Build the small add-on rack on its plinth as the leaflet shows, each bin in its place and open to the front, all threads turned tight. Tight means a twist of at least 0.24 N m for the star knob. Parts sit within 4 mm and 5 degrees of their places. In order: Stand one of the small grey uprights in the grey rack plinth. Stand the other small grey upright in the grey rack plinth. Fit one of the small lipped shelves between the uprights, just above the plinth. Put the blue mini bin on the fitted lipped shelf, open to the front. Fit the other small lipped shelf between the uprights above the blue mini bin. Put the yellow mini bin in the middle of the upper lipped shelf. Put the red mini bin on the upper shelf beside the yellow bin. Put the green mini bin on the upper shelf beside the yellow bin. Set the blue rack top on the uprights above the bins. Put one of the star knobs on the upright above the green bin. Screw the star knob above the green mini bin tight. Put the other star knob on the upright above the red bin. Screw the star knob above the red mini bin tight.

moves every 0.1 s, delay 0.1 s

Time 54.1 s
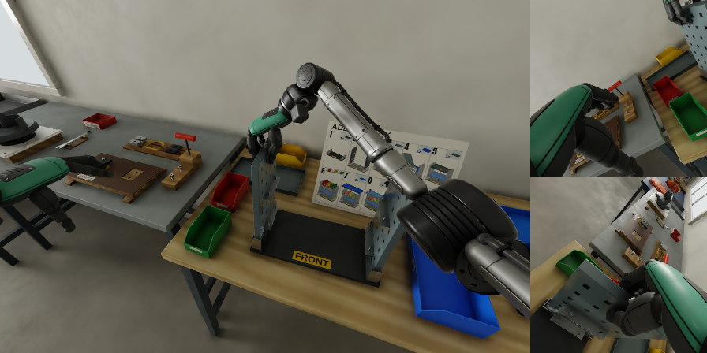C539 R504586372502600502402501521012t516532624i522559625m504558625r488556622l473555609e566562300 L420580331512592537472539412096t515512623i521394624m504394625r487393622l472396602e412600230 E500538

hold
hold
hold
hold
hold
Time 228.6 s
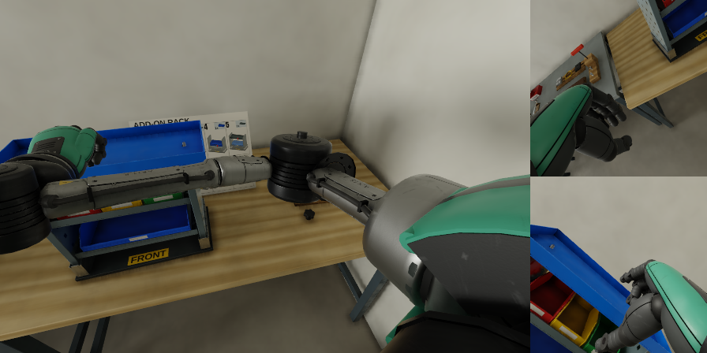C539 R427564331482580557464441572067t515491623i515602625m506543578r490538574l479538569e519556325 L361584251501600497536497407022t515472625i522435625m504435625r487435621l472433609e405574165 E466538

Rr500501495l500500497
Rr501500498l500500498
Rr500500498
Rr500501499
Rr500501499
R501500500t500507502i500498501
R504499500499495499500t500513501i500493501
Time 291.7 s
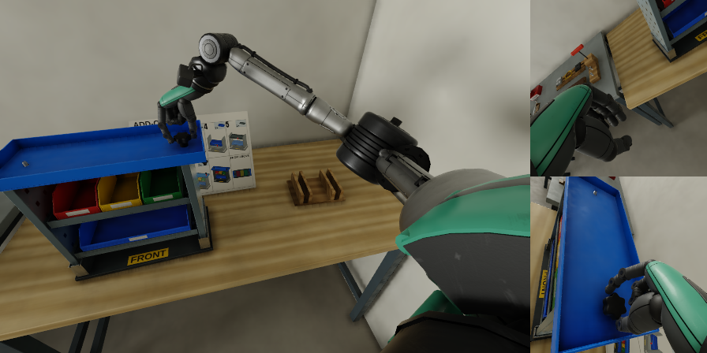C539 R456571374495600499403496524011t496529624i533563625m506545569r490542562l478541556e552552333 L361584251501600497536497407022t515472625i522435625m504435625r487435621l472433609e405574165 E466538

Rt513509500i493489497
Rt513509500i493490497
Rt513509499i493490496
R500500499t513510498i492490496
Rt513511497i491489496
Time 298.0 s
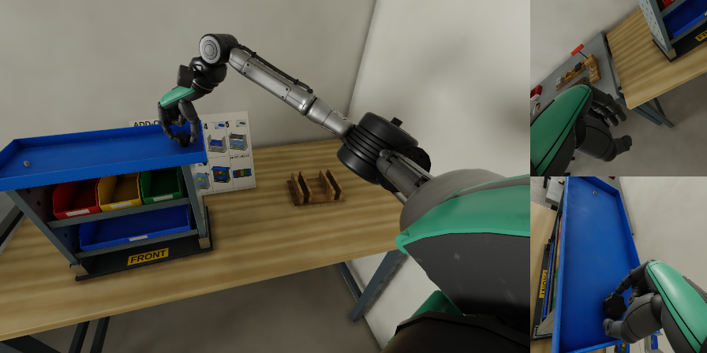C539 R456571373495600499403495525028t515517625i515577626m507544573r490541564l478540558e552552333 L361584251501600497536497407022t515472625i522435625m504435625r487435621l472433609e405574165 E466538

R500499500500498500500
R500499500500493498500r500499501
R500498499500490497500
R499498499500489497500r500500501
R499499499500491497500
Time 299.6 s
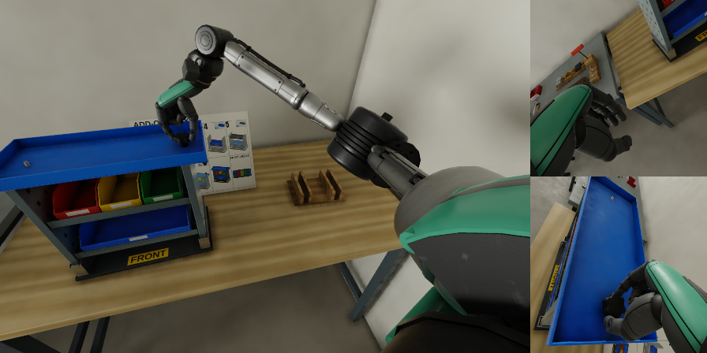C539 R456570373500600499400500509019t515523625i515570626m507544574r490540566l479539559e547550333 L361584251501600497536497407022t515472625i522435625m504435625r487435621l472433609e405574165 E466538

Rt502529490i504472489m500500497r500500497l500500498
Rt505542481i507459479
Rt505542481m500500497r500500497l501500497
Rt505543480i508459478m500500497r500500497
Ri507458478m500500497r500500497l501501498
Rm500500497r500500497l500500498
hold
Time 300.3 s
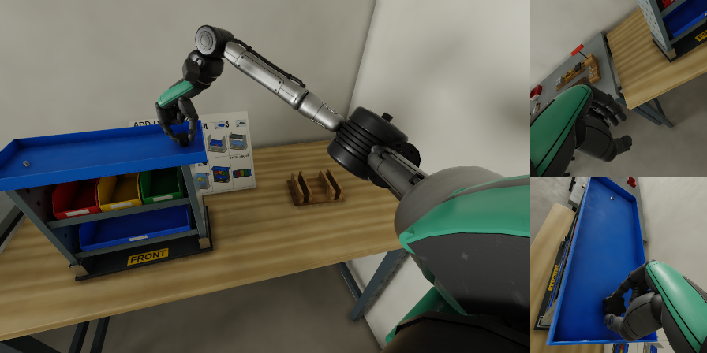C539 R456570373500600499400500509016t515525624i515568625m507544569r490540561l479540556e547550333 L361584251501600497536497407022t515472625i522435625m504435625r487435621l472433609e405574165 E466538

R500500500500501500500m500500497r500501497l500500498
R500500500501505500500
R500499500501508500500m500500497l500501498
R500499500500511500500i507457478r499501498
R499500500500512500500
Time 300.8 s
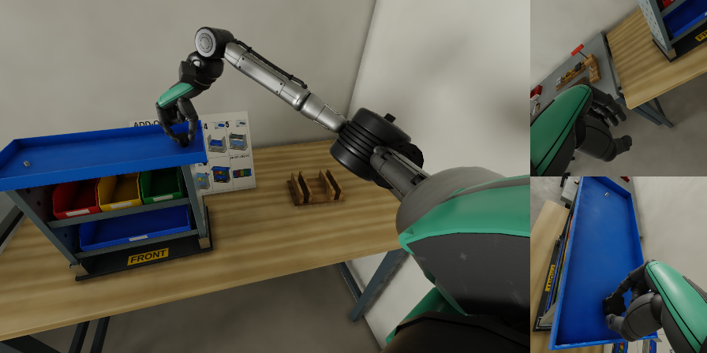C539 R456570373500600500401500517016t513526624i516569625m507544564r490541558l479540552e548551334 L361584251501600497536497407022t515472625i522435625m504435625r487435621l472433609e405574166 E466538

R500500501500512500500m500501499r500501499l500501499
R500499501500513500500
R500499501500513500500t511542481r500502499l500501499
R500499502500513500500
R500499502500513499500t514542481
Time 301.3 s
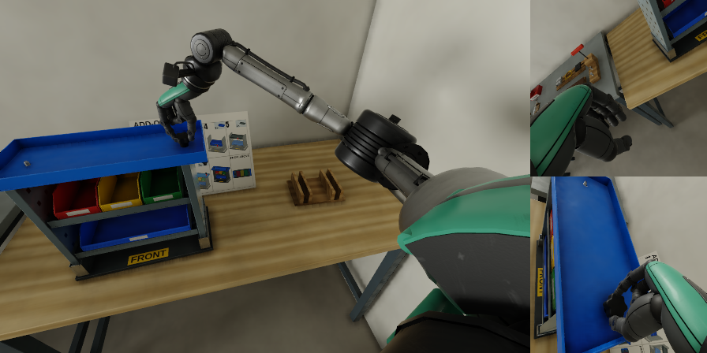C539 R456570373499600499407500537016t508526623i517568625m507545563r490543556l478542551e551551334 L361584251501600497536497407022t515472625i522435625m504435625r487435621l472433609e405574166 E466538

R500499502500512499500
R500499502501509500500t516542480i506458478
R501499502501506500500
R501499502500505500500
R501499502500505499500t518542480i506459479
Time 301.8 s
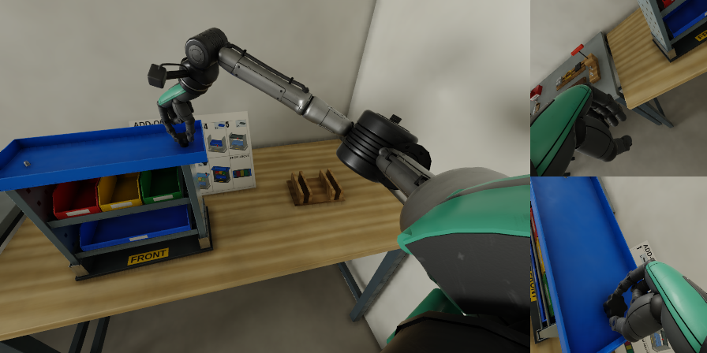C539 R456570373499600500414500550016t508526623i517568625m507545563r490544556l478542551e551551334 L361584251501600497536497407022t515472625i522435625m504435625r487435621l472433609e405574166 E466538

R501499502500506499500
R501499502500506500500
R501499502500505500500t518543479
R500500500500500500500
R500500500
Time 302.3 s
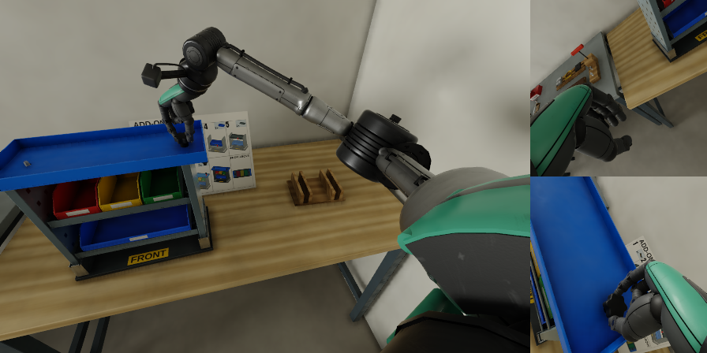C539 R456570373500600499417500556016t509526624i517568625m507545563r490544556l478542551e551551334 L361584251501600497536497407022t515472625i522435625m504435625r487435621l472433609e405574166 E466538

hold
Rt519543479
hold
Rt518542480i506459480
Rt509521494i501479494
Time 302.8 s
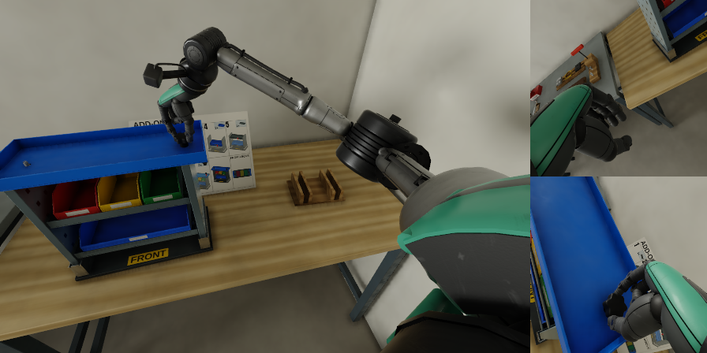C539 R456570373500600499416500554016t511525624i517568625m507545563r490544556l478542551e551551333 L361584251501600497536497407022t515472625i522435625m504435625r487435621l472433609e405574165 E466538

Rt499500500i500500501
Rt500499500i500501500
Rt501499500i501502500
Rt501499499i500502499
Rt501498500i500503500
Rt503490500i499509500m500499504r500499502l500499501
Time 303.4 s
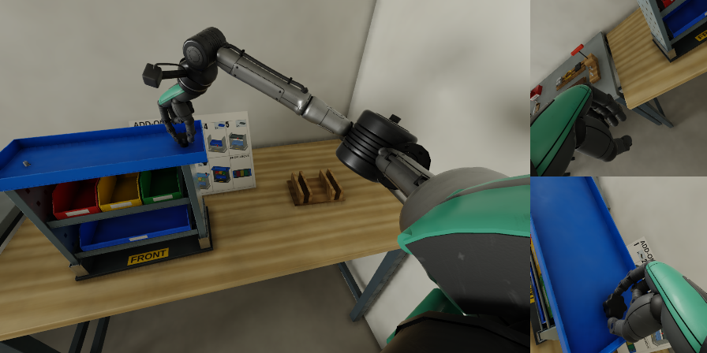C539 R456570373500600499416500555021t509523624i517571626m507545563r490544556l478542551e551551333 L361584251501600497536497407022t515472625i522435625m504435625r487435621l472433609e405574165 E466538

Rt504490501i499510500m500500506r500498506l501498505
Rt504494500i499506499m500500506r500498504l500498504
Ri499500499m500500506r500498506l501499506
Ri499499500m500499505r500499505
Rr500499505l501500504
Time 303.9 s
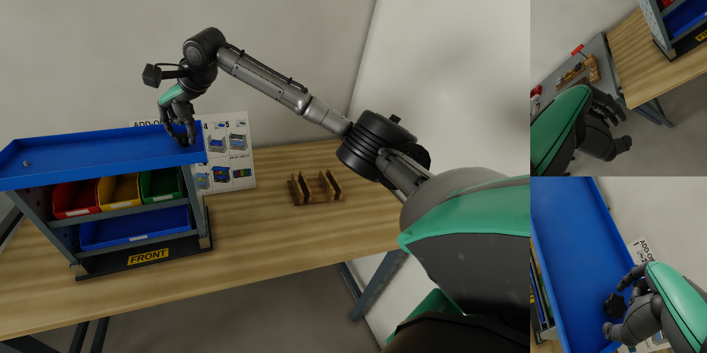C539 R456571373500600499416500555034t514514624i516580625m507544570r490541561l478540556e551551333 L361584251501600497536497407022t515472625i522435625m504435625r487435621l472433609e405574165 E466538

R500495500r500500502
R500489500t501500501r500500501
R500481500m499500501
R500477500
R500478500
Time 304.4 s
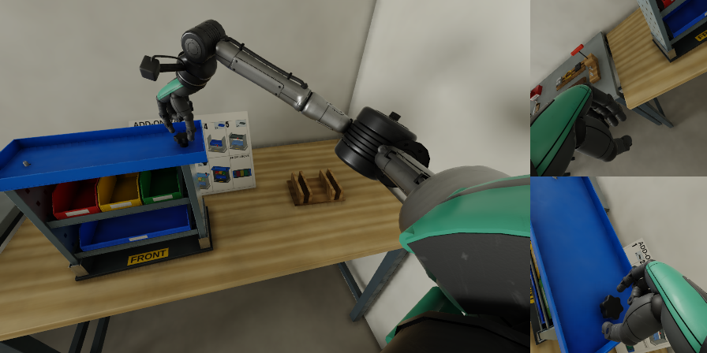C539 R456567373500600499416500555033t515514625i515580625m506543574r490540566l479539560e550550334 L361584251501600497536497407022t515472625i522435625m504435625r487435621l472433609e405574165 E466538

R500482500
R501489499
hold
hold
hold
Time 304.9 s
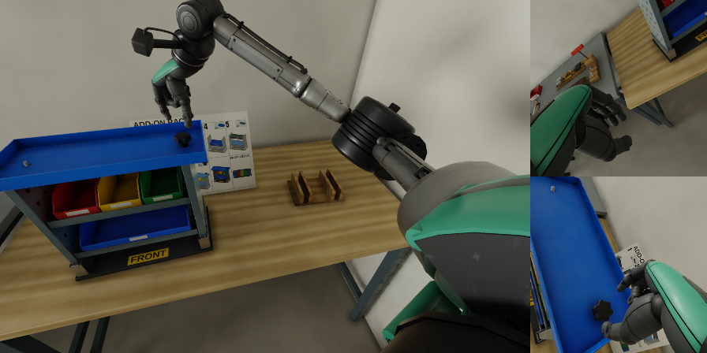C539 R456559373500600499416500555033t515514625i515580625m506543574r490540566l479539560e549547334 L361584251501600497536497407022t515472625i522435625m504435625r487435621l472433609e405574165 E466538

Lt499501500i499497501m500501499
Lt499510502i498487503m500510492r501505497l501502500
Lt499525502i496473502m501519476r502519483l504515493
Lt500534499i495467498m502520463r502526462l507528476
Lt501530496i496474495m502510461r501517458l506525459
Lm501500478r500505466l501511461
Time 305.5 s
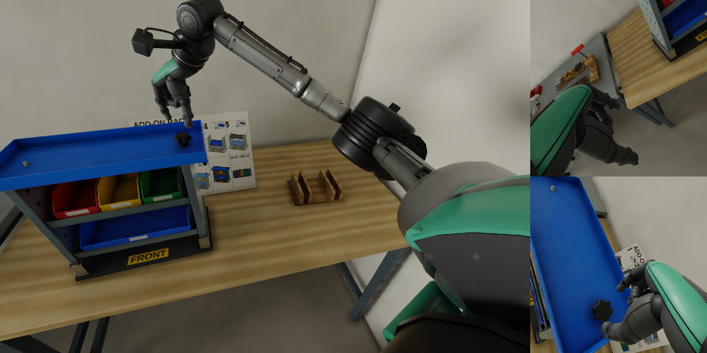C539 R456559373500600499416500555033t515514625i515580625m506543574r490540566l479539560e549547334 L361584251501600497536497407055t514500626i517403627m506457592r489460592l478456593e405574165 E466538

Lm500500491r500499483l500500477
Lm500500496r501499493l500499494
Lr501499497l501500498
Lt500497501l500500498
R505497500501502501500 L496498506500503502500t500488502i500506502r500500499
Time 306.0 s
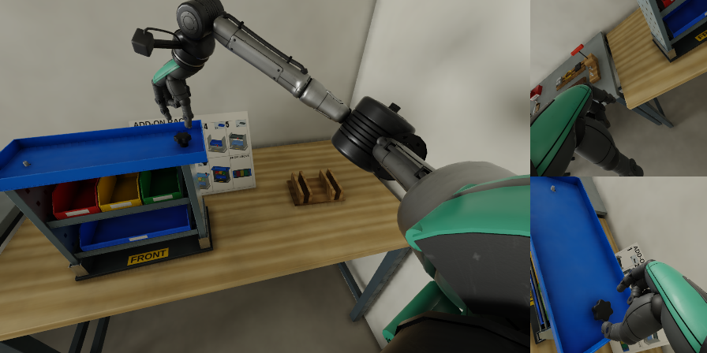C539 R456559373500600499416500555033t515514625i515580625m506543574r490540566l479539560e549547334 L361584251501600497536497407072t515512623i515394624m506457575r490460567l479461561e405574165 E466538

R514493499502506502500 L490495516499508504500t500483502i500511502
R527487498503512504500 L482488525498517508500i500512501
R538482496505517507500 L475478531498525513500t500490500i500511500
R548483494508518509500 L469467527500531516500t500491499i500510499
R554491490512516510500 L465458517502534518500t500491500i500511500
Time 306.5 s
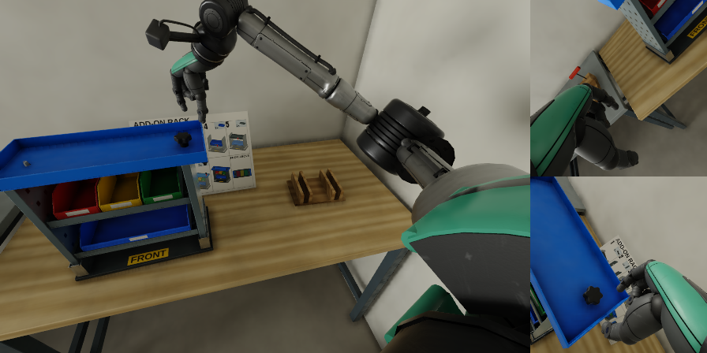C539 R468554372492600506428490569033t515514625i515580625m506543574r490540566l479539560e560547333 L353578261486599496510497401045t515493625i516410626m506457574r490460566l478461560e397563170 E466538

R556503487512511510500e577499473 L464455505504534518500t500496500i500505500
R555515485510504509500 L465457496506531518500t500497500i500505500
R551521486508498506500 L469466491506523515500t500497500i500504500m500500499l501500499
R545522487506496504500 L476478490505515512500t499500500i500502500m499500500l501500500
R534518490504496503500 L485489493503508508500t500498500i500504500m499500500
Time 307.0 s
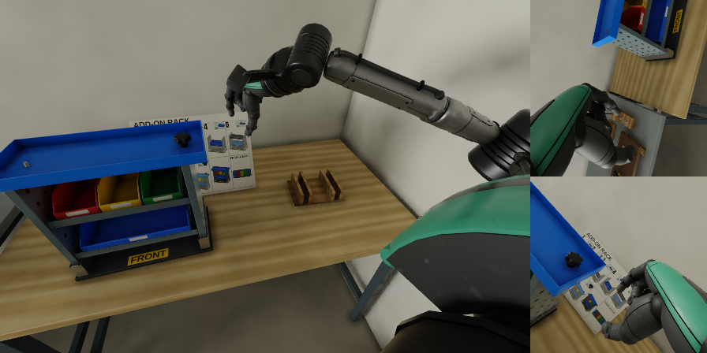C539 R494559366479594525439467572033t515514625i515580625m506543574r490540566l479539560e596544318 L334558263461591516461500408032t515486625i516420625m506456574r490460566l479461559e390555181 E466538

R524513493502497502500 L493496496t500500499i499500500m500500501
R513508496 Lm501500500
R506504499 L499500501500500500500t500501500
hold
hold
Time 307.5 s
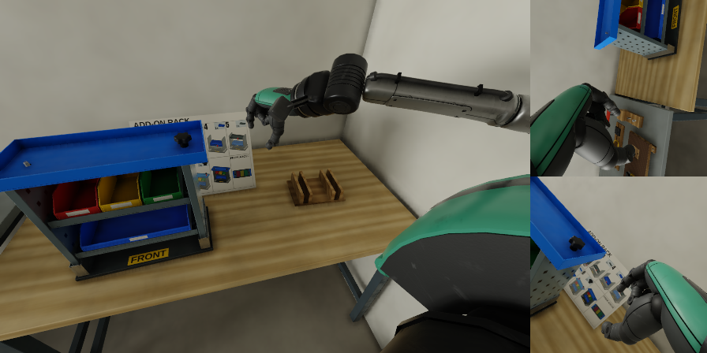C539 R503564364476593527438463569033t515514625i515580625m506543574r490540566l479539560e610532304 L331556262457588520456500410032t515486624i515421625m506457574r490460566l479461560e390554182 E466538

hold
hold
hold
L500500501
hold
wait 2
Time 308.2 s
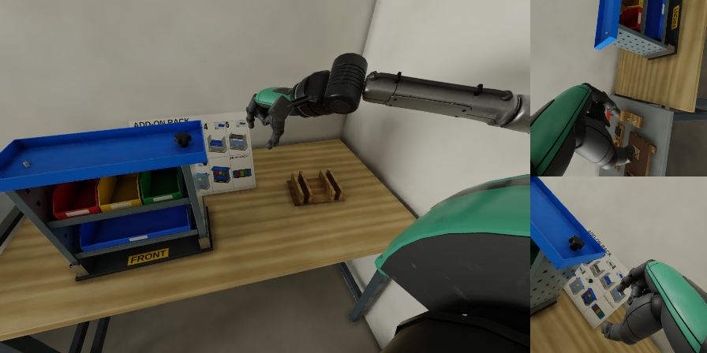C539 R503564364476593527438464569033t515514625i515580625m506543574r490540566l479539560e610533304 L331556262457588520456500410032t515486624i515421625m507457574r490460566l479461560e390554182 E466538

L500500499
R500503500e500503500 L500503500e500503500
R500508500e500507500 L500508500e499509501
R499513500e500512500 L500514501e499516503
R499518501e500515500 L500519500e499521503
R500521501e500515500 L500522500e499523501
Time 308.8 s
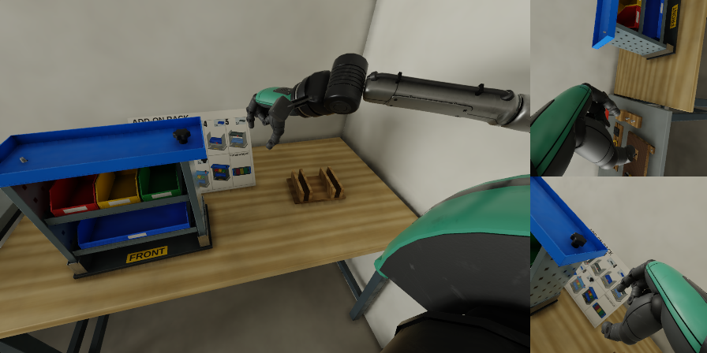C539 R503564363476593527438464569033t515514625i515580625m506543574r490540566l479539560e610532304 L332556262457588520456499410032t515486624i515421625m507457574r490460566l479461560e390554182 E466538

R500526500e500516499 L500525500e499525501
R500525500e500516499 L500524500e499524501
R500520500e500515500 L500520501e498521502
R500517500e500513499 L500518501e498519502
R500517500e499513499 L500517500499500499500e498519502
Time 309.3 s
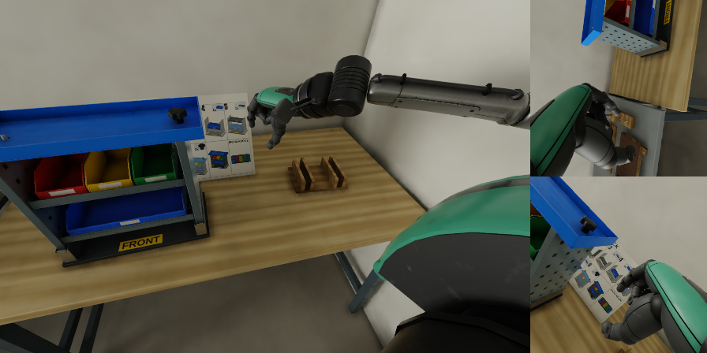C540 R505565361476593527438464569033t515514625i515580625m506543574r490540566l479539560e612529301 L333558259457588520456500410032t515486624i515421625m507457574r490460566l479461560e391556180 E466538

R500519500e499514499 L500519500e498521501
R500521500499499500500e499516499 L500521500e498524501
R500523500e499516499 L500523500e499526500
R500521500500500500500e499515499 L500521500e499524500
R500520500e498513499 L500520500e498523500
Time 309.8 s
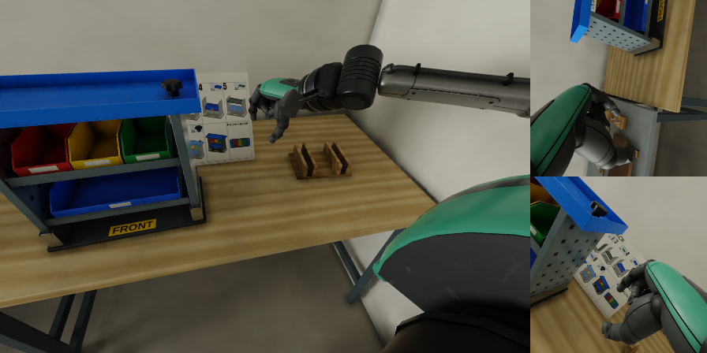C542 R507564358476593526437464569033t515514625i515580625m506543574r490540566l479539560e614525297 L335557256458589519456499410032t515486624i515421625m507457574r490460566l479461560e393555177 E466538

R500521500e498514499 L500520500e498524501
R500522500e498514499 L500522500e498525501
R500521501e498513498 L500521500e498525501
R500521501e498513498 L500522500e498526502
R500521500e498514498 L500521500e498525502
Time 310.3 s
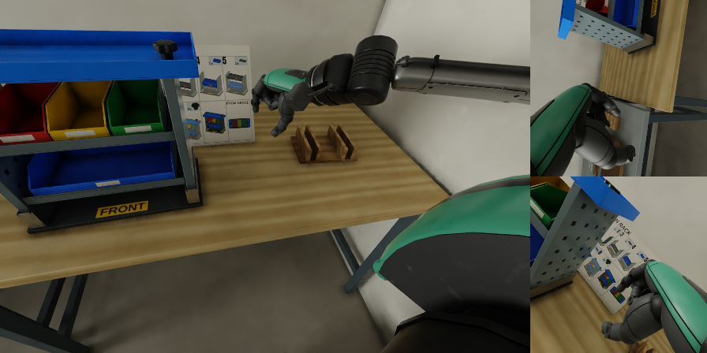C544 R510562354476593527438464570033t515514625i515580625m506543574r490540566l479539560e616519292 L338555253458589520456499410032t515486624i515421625m507457574r490460566l479461560e394555174 E466538

R500520500e498513497 L500520500e498524502
R500520499e497513497 L500519500e498525503
R500520499e497512496 L500520500e497526503
R500520500e497513495 L500520500e497526503
R500520500e496514495 L501521500e497528504
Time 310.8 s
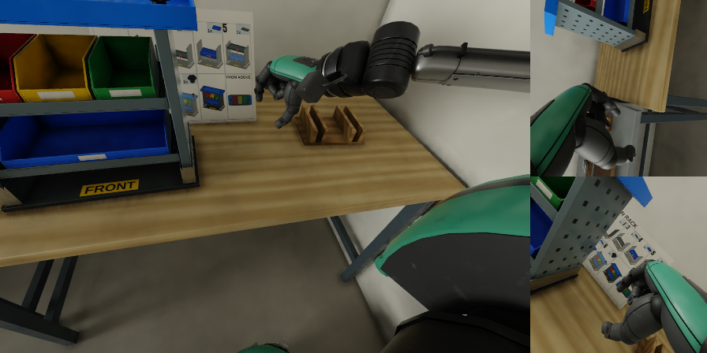C547 R514560349476593527438464570033t515514625i515580625m506543574r490540566l479539560e618513285 L341552248458589520456499410032t515486624i515421625m507457574r490460566l479461560e396555171 E466538

R500520500e496514494 L501520500e497529505
R500525501499500499500e495517498 L500519500e497528505
R498527502498500499500e494519502 L500516499e496526505
R498523504498500499500e494517503 L501510499501500501500e496521505
R499515503e496510502 L501505499e497514503
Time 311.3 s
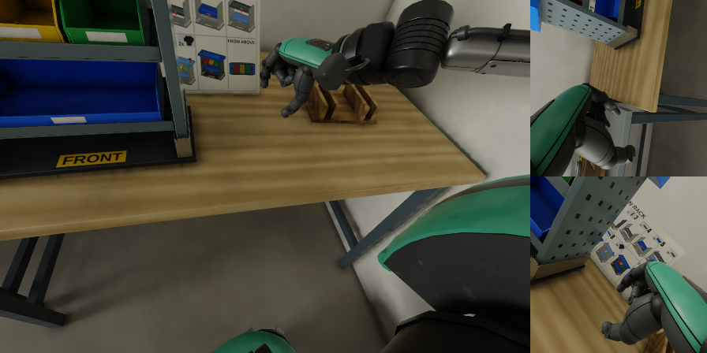C550 R518557343477594526438466571033t515514625i515580625m506543574r490540566l479539560e620506277 L345547243458589520455499411032t515486624i515421625m507457574r490460566l479461560e398554168 E466538

L501500499e499505502
hold
hold
hold
hold
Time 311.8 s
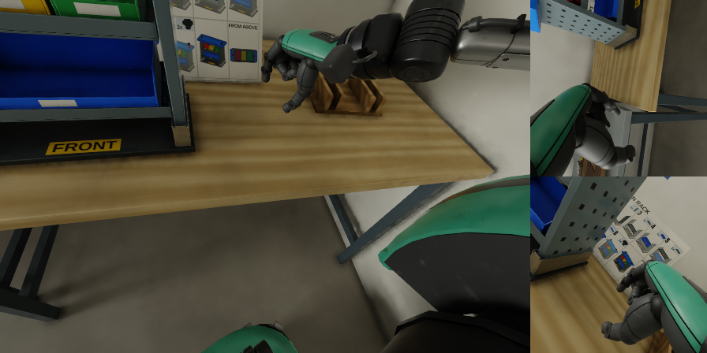C550 R519556342478594525438466571033t515514625i515580625m506543574r490540566l479539560e620504275 L347544242457588521455500411032t515486624i515421625m507457574r490460566l479461560e398553167 E466538

B500501499
B502504494
B504508485
B507514475
B510520465
